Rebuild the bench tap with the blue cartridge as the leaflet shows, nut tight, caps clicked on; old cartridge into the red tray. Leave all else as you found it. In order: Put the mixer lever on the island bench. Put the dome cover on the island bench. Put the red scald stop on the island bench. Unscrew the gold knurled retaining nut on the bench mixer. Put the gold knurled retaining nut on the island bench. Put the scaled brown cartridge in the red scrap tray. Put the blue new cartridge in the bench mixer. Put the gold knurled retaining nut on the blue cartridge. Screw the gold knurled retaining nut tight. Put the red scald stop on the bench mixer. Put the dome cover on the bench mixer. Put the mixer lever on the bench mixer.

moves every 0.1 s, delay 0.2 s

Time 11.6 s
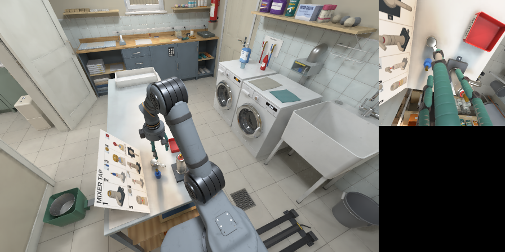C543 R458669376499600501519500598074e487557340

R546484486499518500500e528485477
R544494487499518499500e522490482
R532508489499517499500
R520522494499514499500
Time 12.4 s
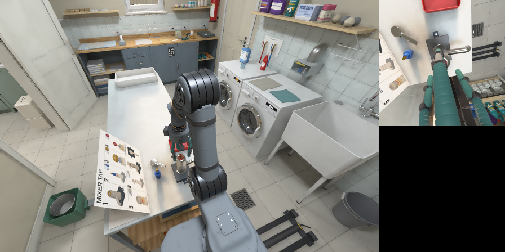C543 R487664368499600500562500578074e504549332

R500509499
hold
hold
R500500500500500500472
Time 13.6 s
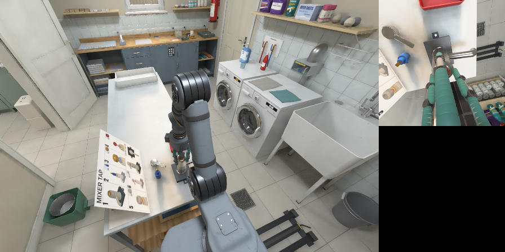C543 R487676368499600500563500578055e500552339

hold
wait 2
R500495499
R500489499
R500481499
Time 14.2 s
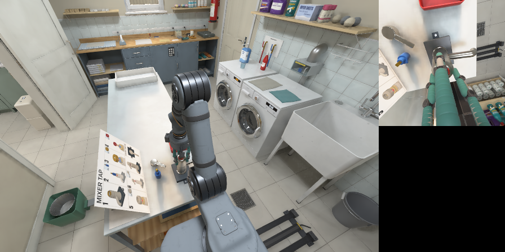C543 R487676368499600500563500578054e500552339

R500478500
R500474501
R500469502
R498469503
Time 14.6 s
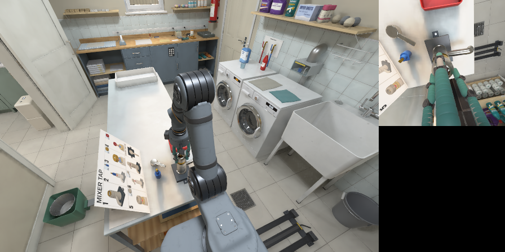C543 R487669367499600500563500578054e503550334

R494474506
R485488515500504499500
R476505523500508500500
R470519528500510500500
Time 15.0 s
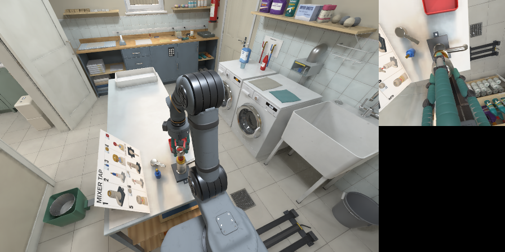C543 R486656369499600500563500578054e506547326

R470527530500511500500
R471532529501510501500
R472534528502510501500
R472535528502510501500
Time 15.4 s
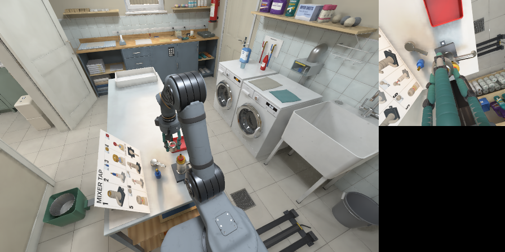C543 R474662380501600498573500568054e496554339

R473536527502510501500
R474538526501510501500
R475539525501511501500
R476538524502510501500
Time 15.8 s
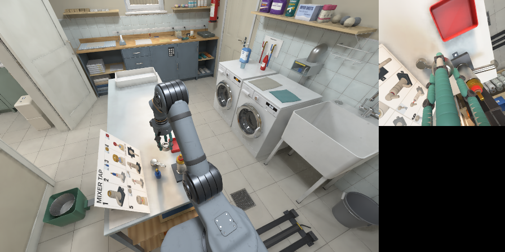C543 R462678391501600499583500556054e484567352

R478538522502510501500
R483534517501509501500
R489529512501507501500
R495521506502504501500
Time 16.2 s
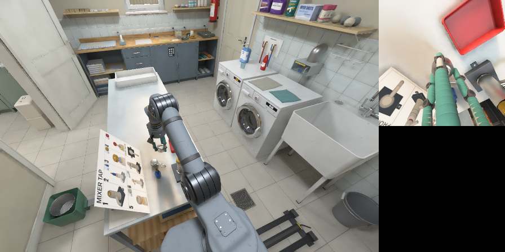C543 R451695401501600499591500542054e476586362

R499515502
R500509500
R500506500500500500516
hold
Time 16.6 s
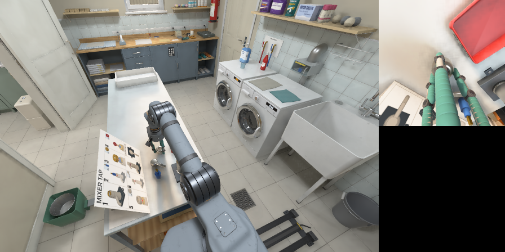C543 R448705404500600500593500536054e473595365

hold
hold
hold
hold
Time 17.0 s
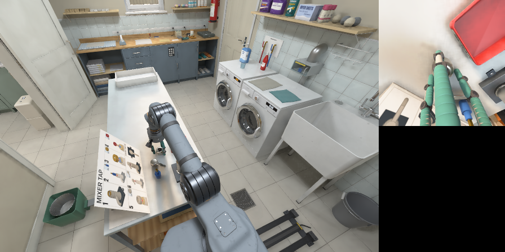C543 R448706404500600500593500536071e473596365

R500491500
R501479500
R504468496500497500500
R508461492500494500479
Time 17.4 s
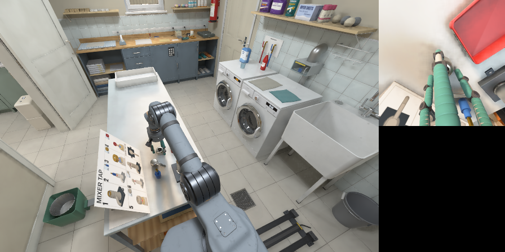C543 R448703404500600500593500536071e473595364

R515459486500492500500
R521460480499491500500
R525463475499491499500
R527466473499490499500
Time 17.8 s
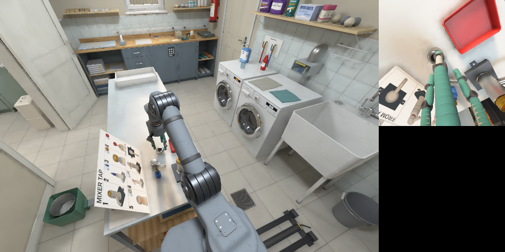C543 R453686400499600501589500545060e477580360

R528468472499490499500
R530470472499491499500
R531471470499490499500
R531474469498490499500
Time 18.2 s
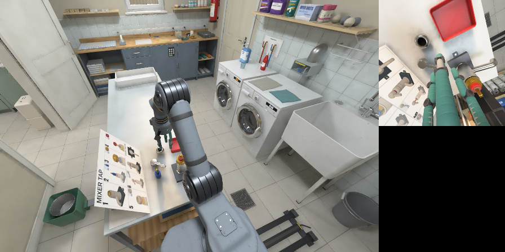C543 R465671388499600501582500558049e487563349

R532478469498491499500
R532483469499491499500
R528493473499491499500
R521504479498491499500
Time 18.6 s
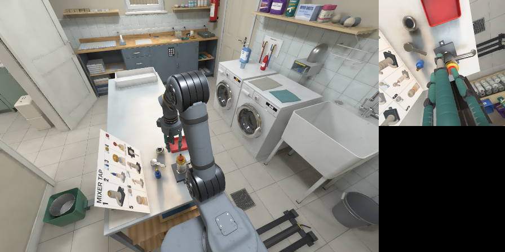C543 R479660375499600501572500569049e499551335

R511518489498493499500
R504528496499495499500
R501527499
R500519500
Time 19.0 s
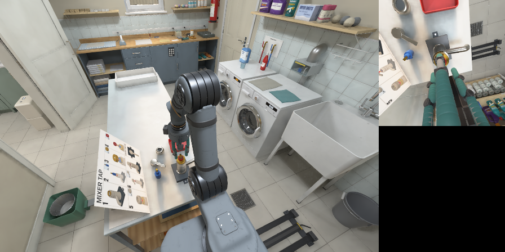C543 R487664368500600500564500577050e504548329

R500509500
hold
hold
R500499500500500500475
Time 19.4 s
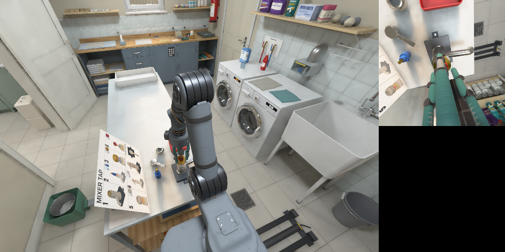C543 R487671368500600500563500578049e502551335

hold
hold
hold
hold
hold
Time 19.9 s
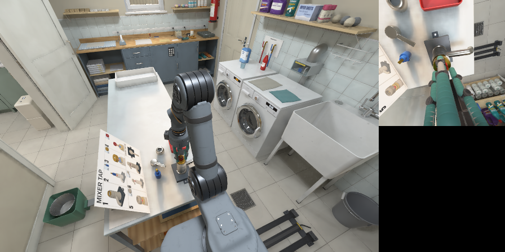C543 R487671368500600500563500578034e502551335

hold
hold
hold
hold
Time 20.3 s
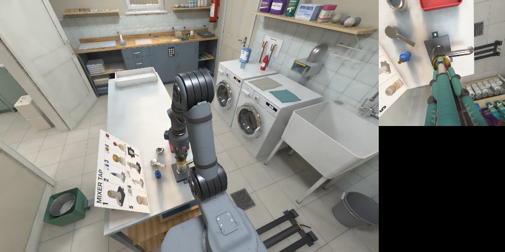C543 R487671368500600500563500578030e502551335

R500491500
R500480500
R500472500
R499471502500502500500
R491479510500516500500
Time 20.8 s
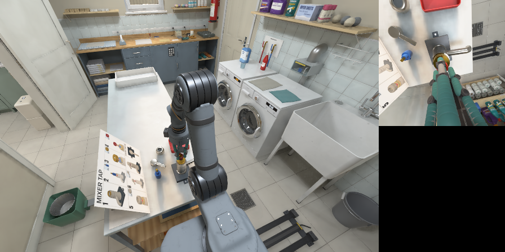C543 R487665368500600500563500578030e504549332

R483490519499531500500
R476506527499538500500
R473521531500539500500
R474533530501539501500
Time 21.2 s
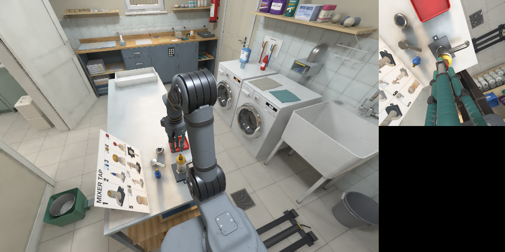C543 R482658374500600499584500554030e503548330

R478539526502539501500
R483543520502538500500
R486546516502538500500
R489549512502535501500
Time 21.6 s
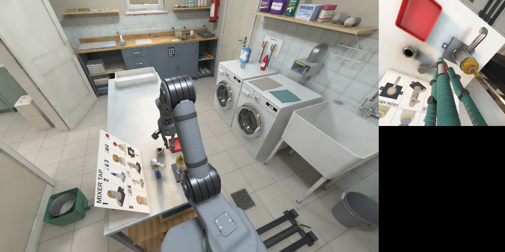C543 R471673385501600498600499497030e491558345

R493550508502531501500
R496547504501527501500
R498540502501521501500
R499528501501511500500
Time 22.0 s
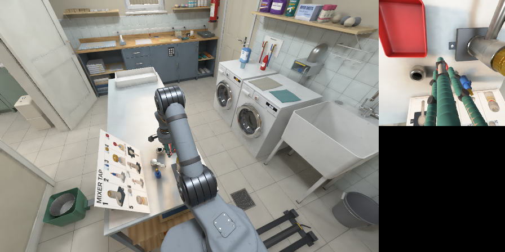C543 R467694390500600499586499449030e483572356

R500517500
R501509500
R501505500500500500516
R500503500
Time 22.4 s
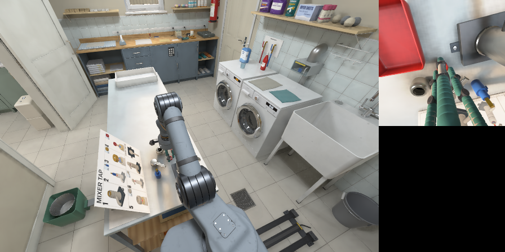C543 R466705390500600500577499437030e480582361

hold
hold
hold
hold
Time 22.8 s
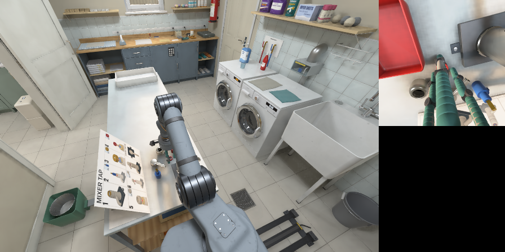C543 R467706390500600499577499437045e480583362

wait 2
R500489500500500500521
R500477499
R501464498
R503455498500503500500
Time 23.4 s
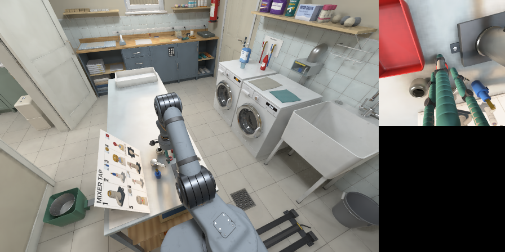C543 R466704390500600500577500437048e480581361

R505450496500518500500
R507449493500535500500
R509450489499545500500
R512451485499550500500
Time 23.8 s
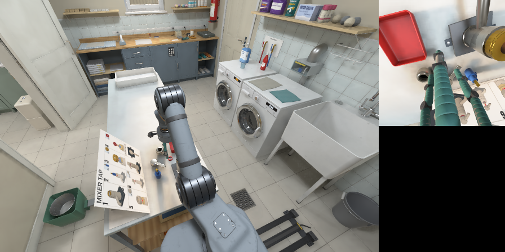C543 R468686389500600501569501428067e484568352

R518455480499552500500
R523462475499552500500
R528474469499552500500
R530489465498552500500
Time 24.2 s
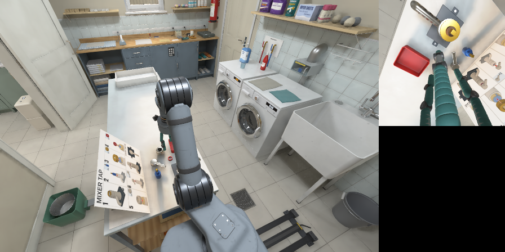C543 R473664383499600501503501400067e490556337

R524508472498551500500
R516523482499547499500
R507534491499529499500
R502537497499509499500
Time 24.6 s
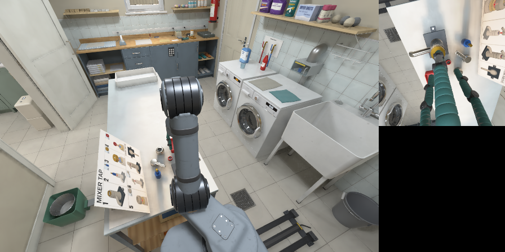C543 R485659370499600501432500427067e494549324

R500530500
R500520500500500500472
R500510499
hold
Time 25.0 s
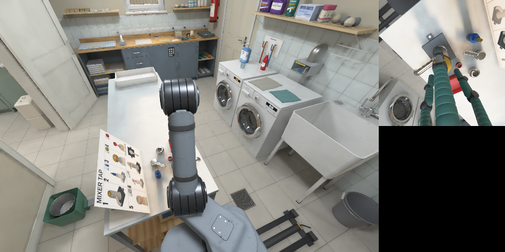C543 R487673368500600500415500447067e493554331

hold
hold
hold
hold
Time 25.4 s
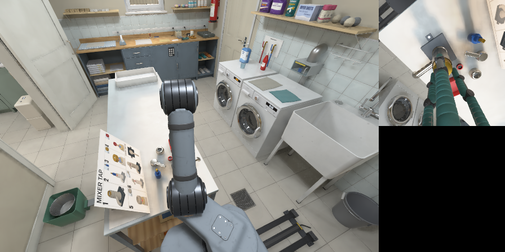C543 R487676368500600500415500447049e493555333

hold
hold
hold
R501499500500488500500
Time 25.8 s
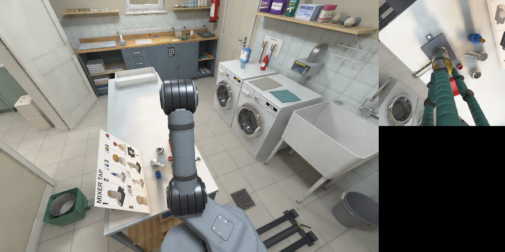C543 R487676368500600500415500447048e493555333

R501499500500475499500
R501498500500463499500
R501498500500453499500
R501497500500448499500
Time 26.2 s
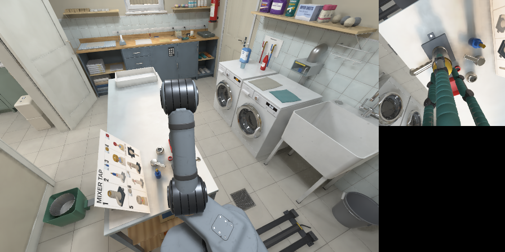C543 R487676368499600500426500432048e493555333

R501497500500447499500
R501497500501447499500
R501497500501447499500
R501497500501447499500
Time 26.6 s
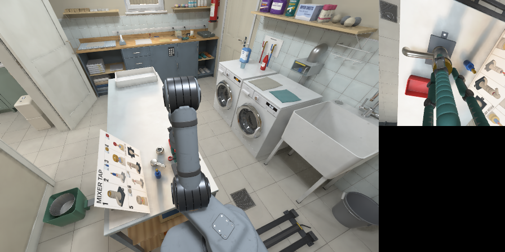C543 R487676367499600499493499400048e494554334

R501497500501447499500
R501497500501447499500
R501497500501447499500
R501497500502447499500
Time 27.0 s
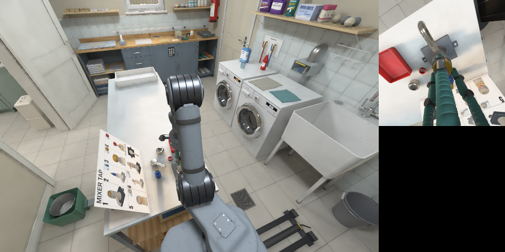C543 R487676367499600499568500426048e496553336

R500497500502447500500
R500497500502447500500
R500497500502446500500
R500497500502447500500
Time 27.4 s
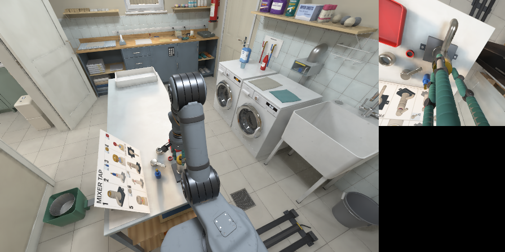C543 R487676367500600499600500498048e498553337

R500497500502448500500
R500497500502448500500
R500497500501447501500
R500497500501447501500
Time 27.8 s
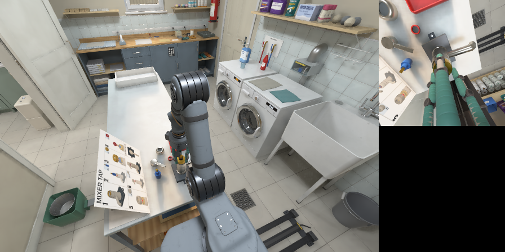C543 R487676367500600499570501572048e500553338

R500497500501448501500
R500497500501448501500
R500497500501447501500
R500497500501447501500
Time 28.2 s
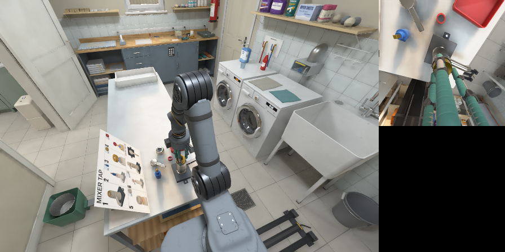C543 R487676367501600499496501600048e502553339

R500497500501447501500
R500497500501447501500
R500497500500451501500
R500497500500470501500
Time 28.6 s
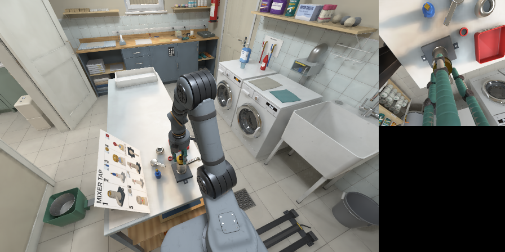C543 R487675367501600500425501566048e504553340

R500497500500490501500
hold
hold
R500498500500501501510
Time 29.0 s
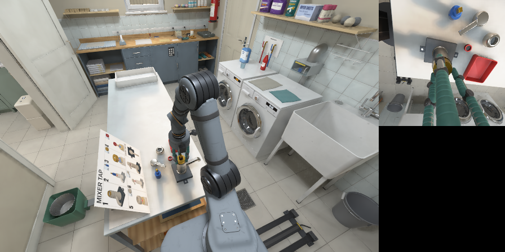C543 R487675368501600500403501524048e506553340

R500498500500504501509
R500499500500515501500
R500502499500527500500
R500502499500538500500
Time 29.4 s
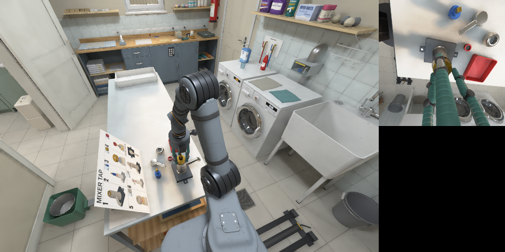C543 R487675368500600500403500525052e506553340

R500501500500546501500
R500500500500549501500e493499498
R501500499499550500500
R500500499499550500500
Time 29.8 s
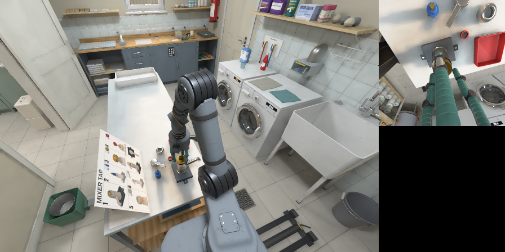C543 R487676368500600500432500573057e505553340

R500500500500550500500
R501500500500550500500
R500500500500550500500
R500500500500550500500
